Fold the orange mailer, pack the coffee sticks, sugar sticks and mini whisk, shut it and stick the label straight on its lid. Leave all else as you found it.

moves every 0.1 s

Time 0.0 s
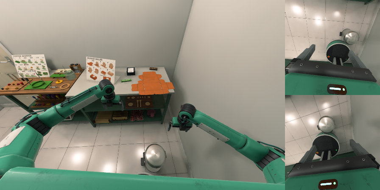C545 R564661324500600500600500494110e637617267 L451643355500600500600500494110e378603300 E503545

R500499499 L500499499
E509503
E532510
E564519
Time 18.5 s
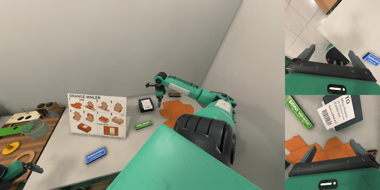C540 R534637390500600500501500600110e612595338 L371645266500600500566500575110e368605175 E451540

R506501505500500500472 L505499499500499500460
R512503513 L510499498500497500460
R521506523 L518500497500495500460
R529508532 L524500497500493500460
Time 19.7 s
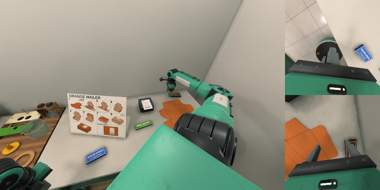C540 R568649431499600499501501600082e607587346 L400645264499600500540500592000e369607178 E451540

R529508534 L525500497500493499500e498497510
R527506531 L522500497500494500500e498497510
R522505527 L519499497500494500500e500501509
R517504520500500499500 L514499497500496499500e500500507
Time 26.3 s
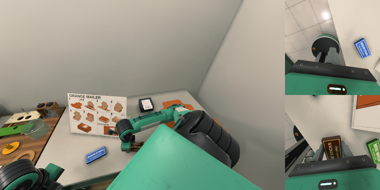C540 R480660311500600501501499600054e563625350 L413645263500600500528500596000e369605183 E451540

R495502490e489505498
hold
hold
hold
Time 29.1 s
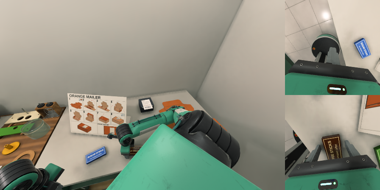C540 R479667310500600500501500600079e563627348 L412645263500600500528500596000e368605183 E451540

R500471502e490488513
R502470508e493478520
R504474513e500478518
R505481512e503483513
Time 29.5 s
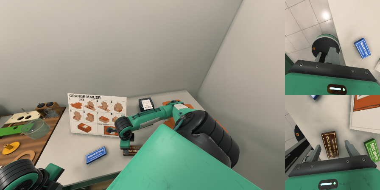C540 R480655313500600500501500600079e561620355 L413645263500600500528500596000e368606183 E451540

R504488509e502486510
R502494504e501491506
hold
hold
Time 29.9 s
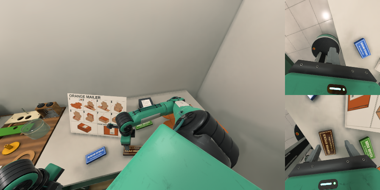C540 R481652315500600500501500600079e562615358 L412645263500600500528500596000e368606183 E451540

hold
E508502
E531507
E564514
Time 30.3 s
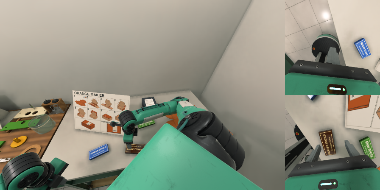C541 R487651317500600500508500600079e571615353 L415644269500600500535500594000e365605193 E455541

E594520
E613524
E613524
E595520
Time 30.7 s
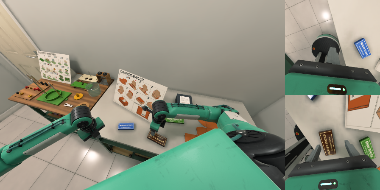C547 R529649315500600500552500585079e620613310 L443642305500600500573500568000e365603259 E482547

E562513
hold
hold
hold
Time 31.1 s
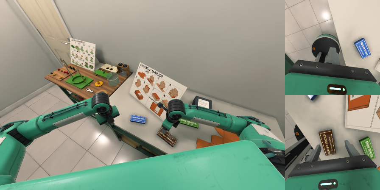C549 R542649310500600500565500576079e631612291 L456641314500600500583500556000e371602281 E491549

hold
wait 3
B500500496
B500500489
B500500480
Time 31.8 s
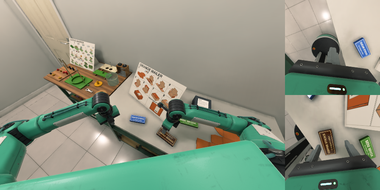C549 R542649310500600500565500576079e632612291 L456641314500600500583500555000e371602281 E491549

B500500472
B500500463
B500500455
B500500447
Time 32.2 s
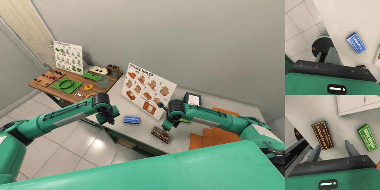C549 R542649310500600500565500576079e631612291 L456641314500600500583500555000e371602281 E491549

B500500440
B500500436
B500500430
B500500425
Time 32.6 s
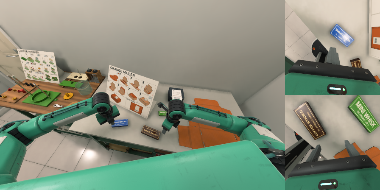C549 R542649310500600500565500576079e631612291 L456641314500600500583500555000e371602281 E491549

B500500422
B500500420
B500500421
B500500420
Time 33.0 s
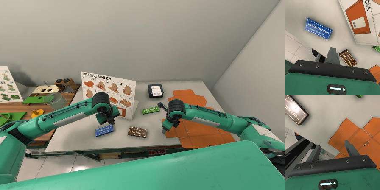C549 R542649310500600500565500576079e631612291 L456641314500600500583500555000e371602281 E491549

B500500421
B500500423
B500500426
B500500431
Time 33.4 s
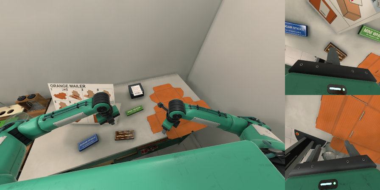C549 R542649310500600500565500576079e631612291 L456641314500600500583500555000e371602281 E491549

B500500435
B500500442
B500500449
B500500456
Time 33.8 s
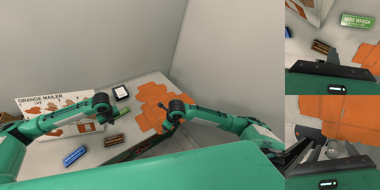C549 R542649310500600500565500576079e631612291 L456641314500600500583500555000e371602281 E491549

B500500464
B500500473
B500500481
B500500491
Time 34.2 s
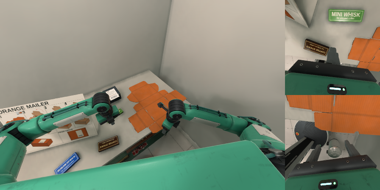C549 R542649310500600500565500576079e631612291 L456641314500600500583500555000e371602281 E491549

hold
hold
R508496503500501500460 L507502501
R518493509500502500460 L516505504
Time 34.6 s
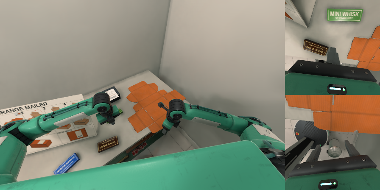C549 R544648311500600500566500575073e633611290 L458642314500600500583500555000e373603282 E491549

R529491521500503500460 L528508509
R536490534500505500460 L539512513500499500500
R533492546500505500468 L544514515
R526497554500504500500 L545514515
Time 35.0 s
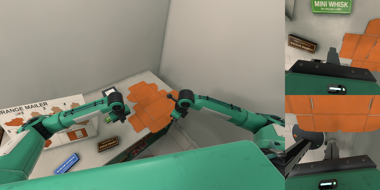C549 R557644326500600500570500571000e641601287 L473647320500600500583500556000e386609291 E491549

R521503557500504499500 L545515515
R518510557501505499500 L546515515501499500500e543507521
R514518556501506500500 L546515514
R512524554501506500500 L545514515501499499500
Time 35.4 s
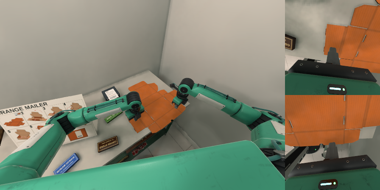C549 R566649351500600500576501565000e638601292 L493654327499600500582501557000e406613300 E491549

R510527552500506499500 L544514514
R508526548501506499500 L540512513
R505519535501504499500 L530509510
R503512522501503499500 L519506506
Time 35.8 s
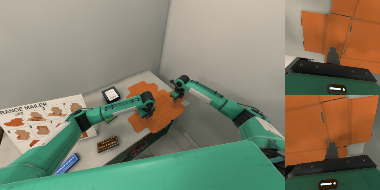C549 R570659371500600499581501559000e629606299 L510660332500600500582501557000e423615303 E491549

R501505509 L509502502
hold
R499499499
L499499499500499500500
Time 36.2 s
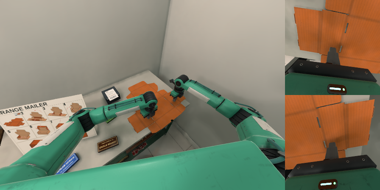C549 R571661374500600500582500558000e628606300 L513661333500600500582500557000e425615304 E491549

L499499499
hold
hold
hold
R498498498
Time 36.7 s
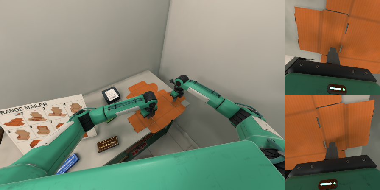C549 R571661374500600500582500558000e628606300 L513661333500600500581500558000e425615304 E491549

hold
R499498499
L500499498
hold
hold
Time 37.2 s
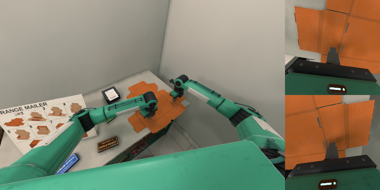C549 R570661374500600500582500558000e628606300 L513661333500600500581500558000e425615304 E491549

R500508500 L499511500e500500500
R500516501500500501500 L500522501501501500500
R500515501 L500520501
R500509500 L500511500
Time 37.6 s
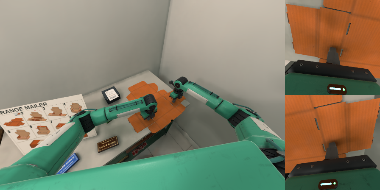C549 R571666375499600500582501558000e627608300 L513668333500600500582500557000e426616303 E491549

hold
R499503499 L499503499
R496503499 L496503500
R491503500 L491503502
